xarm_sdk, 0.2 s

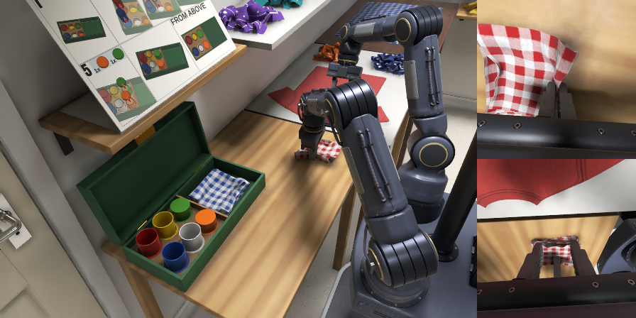R 385 -393 120, 0 44 -90, -100 -1 -1, 38. L 394 -177 14, 0 -11 -99, -4 99 -11, 4. Base. Camera 93 744 802, 42 -65 -64, -87 -49 -8
right.set_servo_cartesian([384.5, -392.5, 119.6, -179.7, 25.9, -89.2])
right.set_gripper_position(297)
left.set_servo_cartesian([393.9, -177.1, 13.7, -173.5, -0.2, -177.6])
left.set_gripper_position(29)
base.move(0.0, 0.0, 0.0)

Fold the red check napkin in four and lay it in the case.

right.set_servo_cartesian([384.8, -392.5, 119.5, -179.7, 25.7, -89.2])
left.set_servo_cartesian([392.8, -176.6, 9.9, -173.4, -0.2, -177.6])
left.set_gripper_position(0)
